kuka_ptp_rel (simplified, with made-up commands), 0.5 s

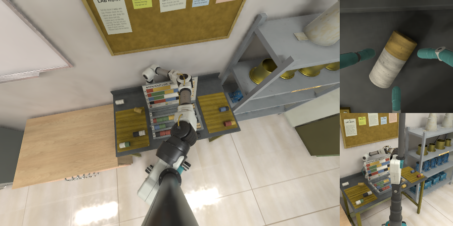R joints 57 63 -78 58 -94 68 -18, 528 -532 37, 0 1 -100, -97 -22 0, 76, tips 0 -45 200, 38 22 200, -38 22 200. Torso joints 509. Base. Head -57 68. Camera 7 -60 1181, 20 -31 -93, -84 -55 0

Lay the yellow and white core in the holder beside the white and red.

PTP_REL {A1 -0.90, A2 -1.03, A3 -0.02, A4 -1.60, A5 0.19, A6 -1.07, A7 -0.67}
GRIP(75.8)
